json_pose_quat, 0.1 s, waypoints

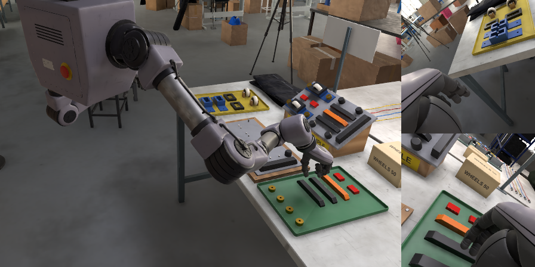R 421 -590 88, 2 2 -100, 77 -64 0, 27, tips 15 26 124, 22 68 125, 5 68 125, -11 40 66, -27 38 60. L 440 300 131, 0 0 -100, -100 0 0, 96, tips 15 12 123, 26 -105 124, 5 -106 125, -16 -106 122, -40 -102 103. Base. Camera -546 -845 773, 69 52 -50, 61 -79 2
{"right": {"position": [0.421, -0.590, 0.088], "rotation": [0.004, -0.907, -0.422, -0.010], "gripper": 0.027, "thumb": [0.015, 0.026, 0.124], "index": [0.022, 0.068, 0.125], "middle": [0.005, 0.068, 0.125], "ring": [-0.011, 0.040, 0.066], "little": [-0.027, 0.038, 0.060]}, "left": {"position": [0.440, 0.300, 0.131], "rotation": [0.000, 0.706, -0.708, 0.001], "gripper": 0.096, "thumb": [0.015, 0.012, 0.123], "index": [0.026, -0.105, 0.124], "middle": [0.005, -0.106, 0.125], "ring": [-0.016, -0.106, 0.122], "little": [-0.040, -0.102, 0.103]}, "base": [0.000, 0.000, 0.000]}

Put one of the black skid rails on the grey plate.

{"right": {"position": [0.418, -0.600, 0.076], "rotation": [0.001, -0.879, -0.477, 0.001], "thumb": [0.016, 0.026, 0.124], "ring": [-0.012, 0.040, 0.066], "little": [-0.027, 0.038, 0.059]}, "left": {"position": [0.440, 0.300, 0.132], "rotation": [0.001, 0.705, -0.709, 0.002]}, "base": [0.000, -0.001, 0.000]}
